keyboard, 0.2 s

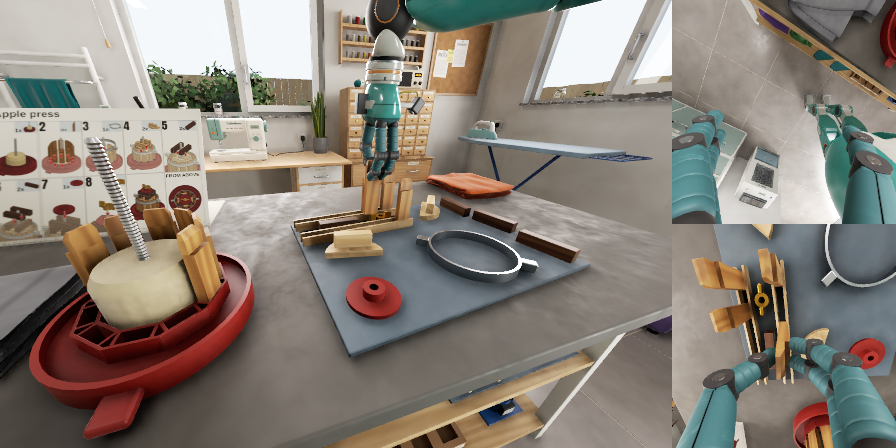R 75 100 448, -2 100 5, 31 6 -95, 8, tips 0 -13 144, 12 13 146, -12 12 147. L -402 -111 -232, 0 100 0, 74 0 67, 126, tips 0 75 145, 12 -74 147, -12 -74 147. Base. Head -42 26. Camera 1070, 0 44 90, 100 0 0

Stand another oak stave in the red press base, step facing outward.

R> a43 r16 s24 e7 x8
